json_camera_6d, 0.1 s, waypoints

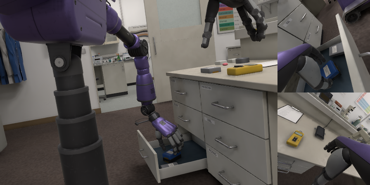R 369 -215 946, 14 98 15, 99 -13 -7, 168, tips 26 -19 216, 37 182 218, 7 183 219, -22 184 213, -49 181 180. L 225 417 1716, 28 92 27, -62 -4 78, 93, tips 27 -22 218, 37 -141 220, 7 -142 219, -22 -142 213, -48 -146 191. Camera 780, -14 -98 -15
{"right": {"position": [0.369, -0.215, 0.946], "rotation": [0.053, -0.157, 0.986, 0.989, -0.127, -0.074], "gripper": 0.168, "thumb": [0.026, -0.019, 0.216], "index": [0.037, 0.182, 0.218], "middle": [0.007, 0.183, 0.219], "ring": [-0.022, 0.184, 0.213], "little": [-0.049, 0.181, 0.180]}, "left": {"position": [0.225, 0.417, 1.716], "rotation": [-0.734, 0.383, -0.561, -0.620, -0.041, 0.784], "gripper": 0.093, "thumb": [0.027, -0.022, 0.218], "index": [0.037, -0.141, 0.220], "middle": [0.007, -0.142, 0.219], "ring": [-0.022, -0.142, 0.213], "little": [-0.048, -0.146, 0.191]}}

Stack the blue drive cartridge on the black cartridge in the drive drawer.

{"right": {"position": [0.369, -0.215, 0.946], "rotation": [0.053, -0.158, 0.986, 0.989, -0.129, -0.074], "gripper": 0.168, "thumb": [0.026, -0.018, 0.216], "index": [0.037, 0.182, 0.218], "middle": [0.007, 0.183, 0.219], "ring": [-0.022, 0.184, 0.213], "little": [-0.049, 0.181, 0.180]}, "left": {"position": [0.203, 0.330, 1.703], "rotation": [-0.731, 0.387, -0.562, -0.621, -0.035, 0.783], "gripper": 0.143, "thumb": [0.026, 0.007, 0.218], "index": [0.037, -0.167, 0.220], "middle": [0.007, -0.171, 0.219], "ring": [-0.022, -0.170, 0.213], "little": [-0.048, -0.167, 0.186]}}
